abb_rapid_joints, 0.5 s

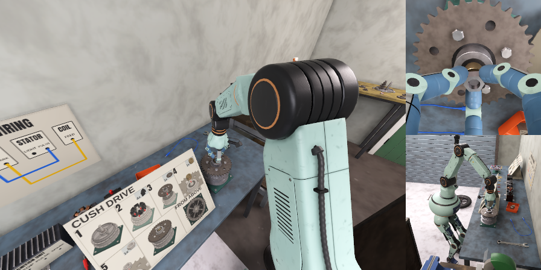R joints 14 18 102 2 52 -112, 456 -114 1008, 0 0 -100, -12 99 0, 14, tips 0 -15 146, 14 7 146, -13 8 146. Torso joints 273. Base. Camera 49 170 1534, 69 -36 -63, -46 -89 0
MoveAbsJ [14.0,17.9,101.6,2.4,52.5,-112.1], vmax, fine, tool0;
g_MoveTo 14.2;
Set_thumb [0.0,-14.5,146.0];
Set_index [13.6,7.5,146.1];
Set_middle [-13.2,7.7,146.4];
Set_torso [272.7];
Set_base [0.0,0.0,0.0];

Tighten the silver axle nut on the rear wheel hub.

MoveAbsJ [14.0,17.7,101.8,2.5,52.2,-49.9], vmax, fine, tool0;
g_MoveTo 0.5;
Set_thumb [0.0,-3.6,141.0];
Set_index [-1.3,0.2,138.1];
Set_middle [0.8,-1.3,138.4];
Set_base [-0.2,0.0,0.0];
